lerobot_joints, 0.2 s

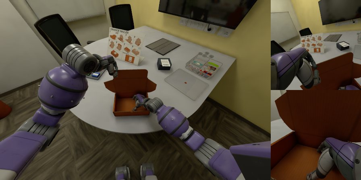R joints 28 21 -35 94 20 -42 48, 467 -28 767, 2 51 -86, 100 -4 0, 53, tips 15 1 124, 13 94 124, 6 43 74, -10 40 66. L joints 57 25 -33 120 28 -89 52, 514 51 1039, 12 -33 -94, -99 1 -13, 1, tips 18 -33 107, 19 -54 108, 6 -44 74, -10 -41 66. Torso joints 478. Base. Head -6 52. Camera 135 -7 1361, 61 -7 -79, -10 -99 0
{"right_j1.pos": 28.4, "right_j2.pos": 21.1, "right_j3.pos": -34.9, "right_j4.pos": 94.2, "right_j5.pos": 20.0, "right_j6.pos": -42.4, "right_j7.pos": 47.5, "right_grip.pos": 55, "right_thumb_x.pos": 15.5, "right_thumb_y.pos": 0.7, "right_thumb_z.pos": 123.8, "right_index_x.pos": 13.1, "right_index_y.pos": 94.3, "right_index_z.pos": 124.4, "right_middle_x.pos": 5.8, "right_middle_y.pos": 43.2, "right_middle_z.pos": 74.0, "right_ring_x.pos": -10.1, "right_ring_y.pos": 40.4, "right_ring_z.pos": 66.2, "left_j1.pos": 57.2, "left_j2.pos": 24.7, "left_j3.pos": -32.8, "left_j4.pos": 120.0, "left_j5.pos": 27.5, "left_j6.pos": -88.5, "left_j7.pos": 51.8, "left_grip.pos": 1, "left_thumb_x.pos": 17.7, "left_thumb_y.pos": -33.0, "left_thumb_z.pos": 106.7, "left_index_x.pos": 18.9, "left_index_y.pos": -54.4, "left_index_z.pos": 108.3, "left_middle_x.pos": 6.1, "left_middle_y.pos": -43.5, "left_middle_z.pos": 74.1, "left_ring_x.pos": -10.0, "left_ring_y.pos": -40.7, "left_ring_z.pos": 66.1, "t1.pos": 478.1, "forward.pos": 0.0, "left.pos": 0.0, "turn_left.pos": 0.0, "pan.pos": -6.0, "tilt.pos": 52.0}

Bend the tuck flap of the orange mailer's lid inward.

{"right_j1.pos": 28.1, "right_j2.pos": 20.8, "right_j3.pos": -35.2, "right_j4.pos": 92.4, "right_j5.pos": 19.2, "right_j6.pos": -41.0, "right_j7.pos": 47.0, "right_grip.pos": 39, "right_thumb_x.pos": 0.8, "right_thumb_y.pos": 6.9, "right_thumb_z.pos": 122.8, "right_index_x.pos": 12.1, "right_index_y.pos": 90.3, "right_index_z.pos": 125.4, "right_middle_x.pos": 5.8, "right_middle_y.pos": 43.3, "right_middle_z.pos": 74.0, "right_ring_x.pos": -10.1, "right_ring_y.pos": 40.5, "right_ring_z.pos": 66.6, "left_j1.pos": 65.6, "left_j2.pos": 19.7, "left_j3.pos": -39.7, "left_j4.pos": 112.9, "left_j5.pos": 21.5, "left_j6.pos": -93.9, "left_j7.pos": 50.1, "left_grip.pos": 0, "left_thumb_x.pos": 17.7, "left_thumb_y.pos": -37.0, "left_thumb_z.pos": 106.7, "left_index_x.pos": 19.5, "left_index_y.pos": -50.9, "left_index_z.pos": 108.2, "left_middle_x.pos": 6.0, "left_middle_y.pos": -43.6, "left_middle_z.pos": 74.6, "left_ring_x.pos": -10.0, "left_ring_y.pos": -40.7, "left_ring_z.pos": 66.2, "t1.pos": 477.4, "forward.pos": 0.0, "left.pos": -0.2, "turn_left.pos": 0.0, "pan.pos": -6.0, "tilt.pos": 51.9}
